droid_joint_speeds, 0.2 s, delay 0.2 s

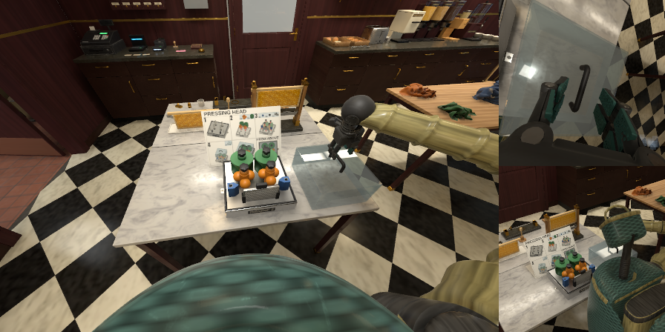R joints 102 77 83 126 74 95 42, 616 -441 229, 24 -28 -93, 6 -95 30, 56. Torso joints 626. Base. Camera 129 -8 694, 68 -7 -73, -10 -100 0

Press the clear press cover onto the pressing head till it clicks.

[-0.09, 0.01, -0.11, -0.05, -0.13, -0.16, 0.00, 0.68, 0.000, 0.000, 0.000, 0.00]
